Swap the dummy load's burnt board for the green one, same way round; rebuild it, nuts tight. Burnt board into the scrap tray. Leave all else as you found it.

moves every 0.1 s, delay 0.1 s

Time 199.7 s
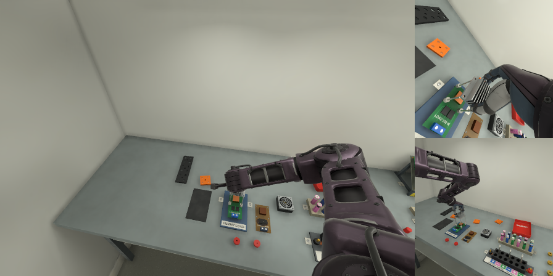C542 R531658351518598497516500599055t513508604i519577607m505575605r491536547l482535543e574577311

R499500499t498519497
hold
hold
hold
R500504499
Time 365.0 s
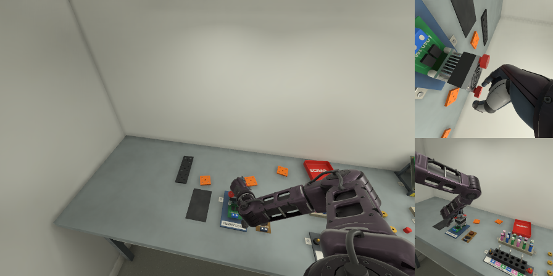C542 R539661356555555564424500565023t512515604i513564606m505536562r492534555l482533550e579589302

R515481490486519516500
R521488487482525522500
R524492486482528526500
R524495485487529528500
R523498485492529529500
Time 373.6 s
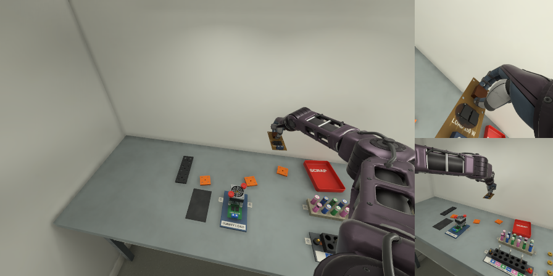C542 R577626400501599511505489599023t513521604i520557605m506557605r492535547l482535543e584568307

hold
hold
hold
hold
hold
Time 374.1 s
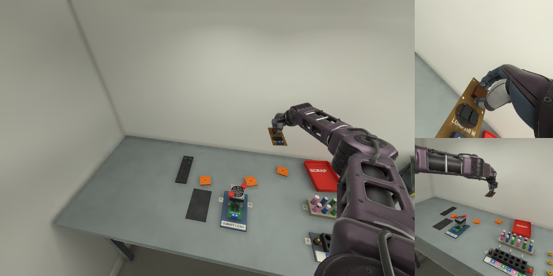C542 R578625403501599511504489599023t513521604i520557605m506557605r492535547l482535543e580569310

R498498496
hold
hold
hold
hold
B498498500
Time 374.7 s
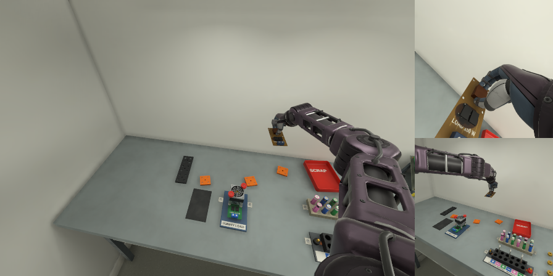C542 R578625403501599511504489599023t513521604i520557605m506557605r492535547l482535543e581569309

B493491500
B487481500
B480471500
B474463500
B469457501
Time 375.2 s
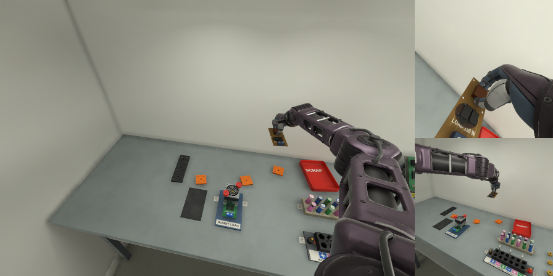C542 R579624403502599511504489599023t513521604i520557605m506557605r492535547l482535543e583569309

B466453501
B464449501
B464448500
B465451500
B467454500
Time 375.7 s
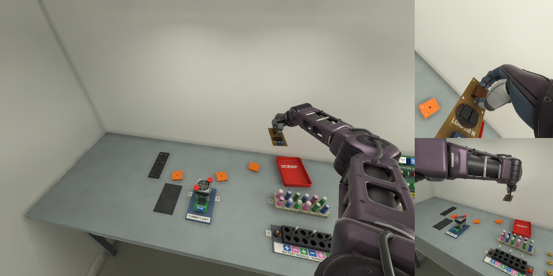C542 R578625403501599511504489599023t513521604i520557605m506557605r492535547l482535543e581569309

B471459501
B477467501
R495498499500500500500 B482474500
B488484500
hold
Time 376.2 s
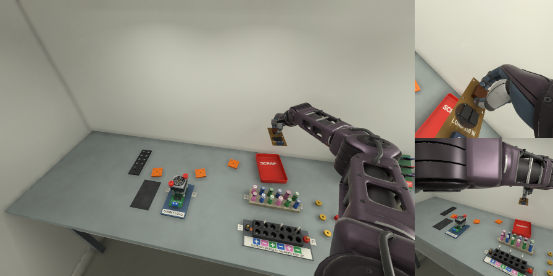C542 R577625403501599511504489599023t513521604i520557605m506557605r492535547l482535543e580569309

hold
hold
hold
hold
hold
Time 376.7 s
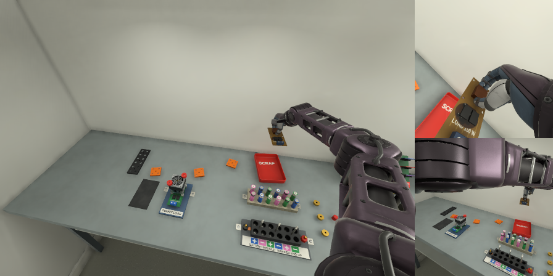C542 R578624403501599511504489599023t513521604i520557605m506557605r492535547l482535543e582569309

hold
R498498498
hold
hold
hold
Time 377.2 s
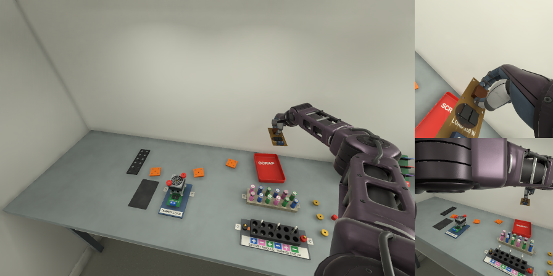C542 R578625403501599511504489599023t513521604i520557605m506557605r492535547l482535543e581569309

R499500498
R499504498e500506500
R499510498e500512500
R499515498e500518500
R499520498e499521500
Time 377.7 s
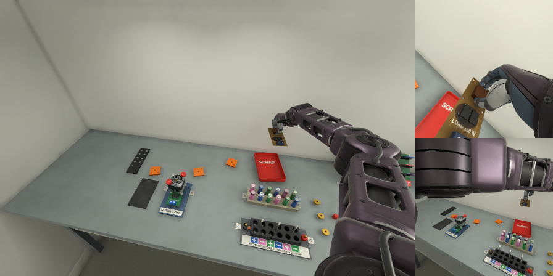C542 R578624403501599511504489599023t513521604i520557605m506557605r492535547l482535543e581568309

R499525498e498524501
R499524498e498524501
R499520498e499521501
R499518498e500520500
R499518498e500521500
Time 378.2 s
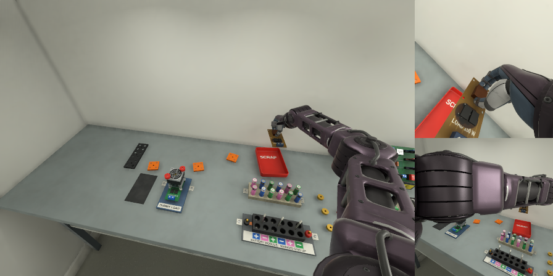C542 R578627403501599511504489599023t513521604i520557605m506557605r492535547l482535543e580570309

R499519498e499522500
R500518498e499520500
R499516498e500518500
R499517498e500518500
R499516499e500519500
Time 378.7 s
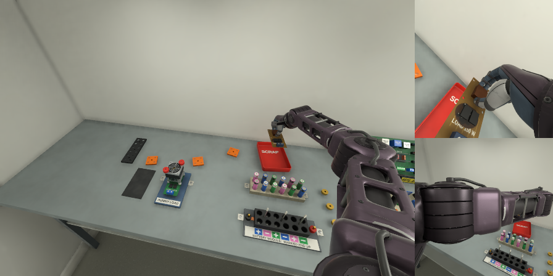C542 R578627403501599511504489599023t513521604i520557605m506557605r492535547l482535543e580570309

R499518499e500521500
R499522498e499523500
R499520498e500521500
R499519498e500521500
R499519498e500522500
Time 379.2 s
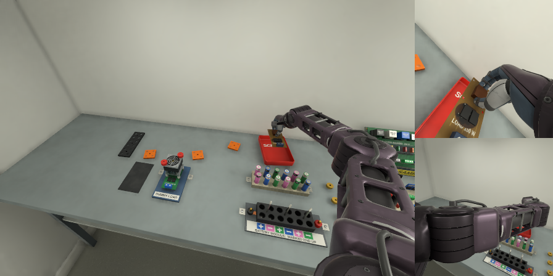C542 R578627403501599511504489599023t513521604i520557605m506557605r492535547l482535543e580569309

R499517498e500521500
R499512499e501517500
R499505498e501510501
R499501498t500518495r499501500
hold
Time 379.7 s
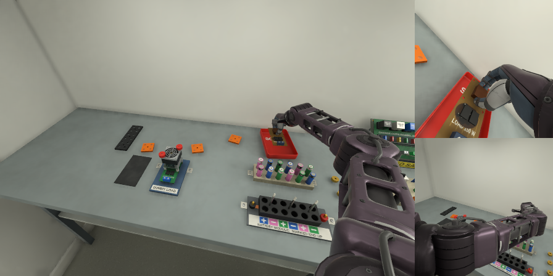C542 R578624403501599511504489599023t513521604i520557605m506557605r492535547l482535543e581569309

hold
hold
R501510500499500500500
R502521501497499500500
R502525501
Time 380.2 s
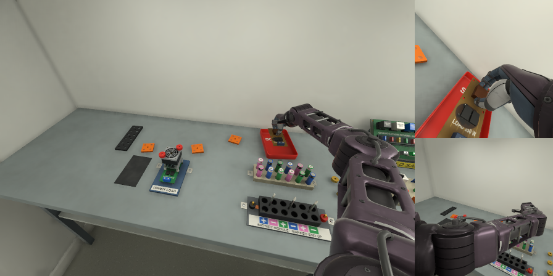C542 R578626403501599511504489599023t512521604i520557605m506557605r491536547l481535543e580570310

R500524500
R500521499499500499500
R500518498
R499512498
R499505498t501514497i500495499m499493498
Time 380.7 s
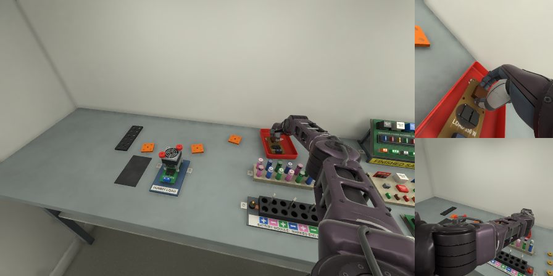C542 R579639404501600508503492600023t512521604i520557605m506557605r491536547l481535543e569578314

R499500498t500505499i500498499m500498499
Rt500499500i500501500m500501500
Rt500497500i500503500m500503500
Rt500495500i500505500m500505500
Rt500493500i500508501m500508500r500499504l500499503
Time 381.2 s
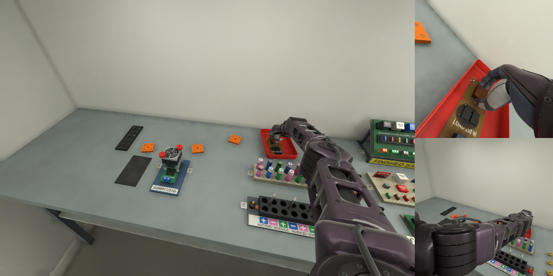C542 R579641404501600508503492600027t512519605i520558605m505559605r491536547l481535543e567579315

Rt501493500i500505501m500505500r500499503
Rt501494500i500502500r500498506l501498505
Rt501495500r500500503l500499502
Rr500500503
Rr500500502l500500501
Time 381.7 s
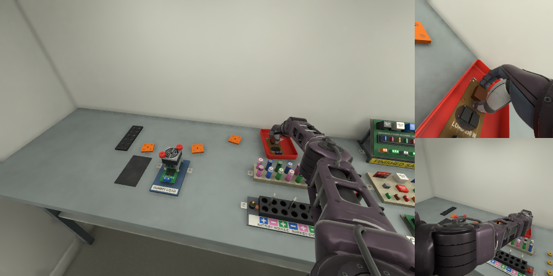C542 R579641404501600507503492600039t513513604i520564605m505565605r491534552l482533547e567579315

hold
Rt500499500r500500502
Rl501500501
Rr500500501l501500501
R499498498t500501500
R499489499l500500501
R499477498501500500500t500495500i500507500m500507500
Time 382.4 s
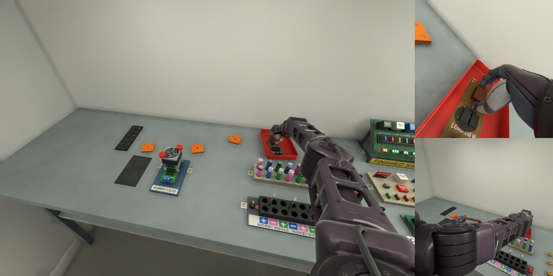C542 R579640404501600507503493600040t513512604i520564605m505565605r491534555l482533549e568578314

R497466490t500483500i500519500m500519500
R493460481t500478499i500522500m500524500
R489460471
R486462464i500509498
R484464462i500503499
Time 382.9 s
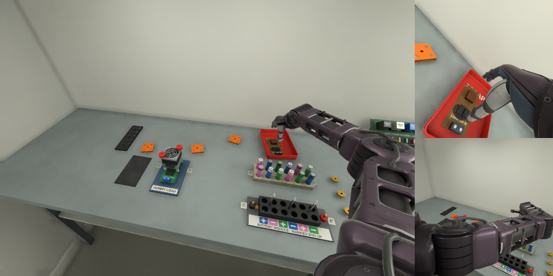C542 R576622396502600509503491600081t513491604i520587605m505588606r491534555l482533549e586567306

R484464462
R485466463
R486469466
R488475473
R491481481
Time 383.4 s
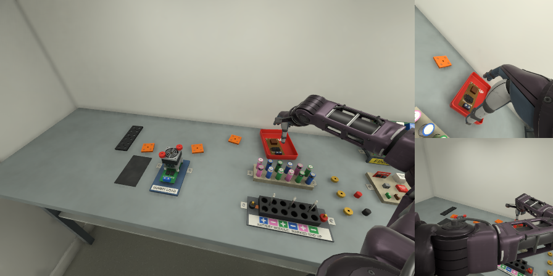C542 R569605377501600509503491600081t513490603i520588605m505590606r491534555l482533549e599558291

R495489490
hold
hold
hold
hold
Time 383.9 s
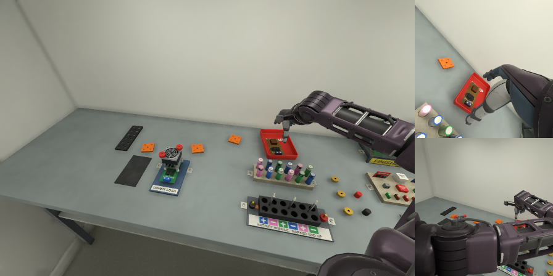C542 R567601374501600508503492600081t513490603i520588605m505590606r491534555l482533549e601557288

hold
R499500500
R499500501
hold
hold
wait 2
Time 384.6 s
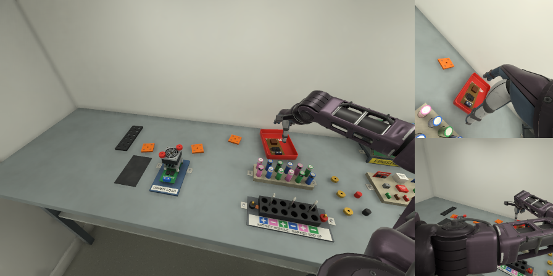C542 R567602374501600508503492600081t513490603i520588605m505590606r491534555l482533549e601557289

hold
hold
hold
hold
hold
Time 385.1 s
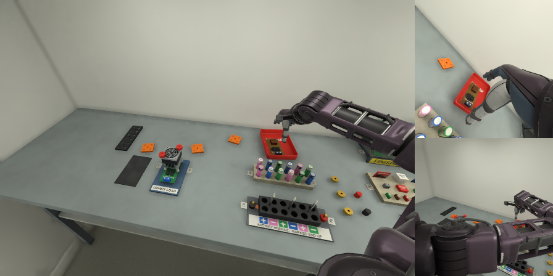C542 R567602374501600508503492600081t513490603i520588605m505590606r491534555l482533549e601557289

done
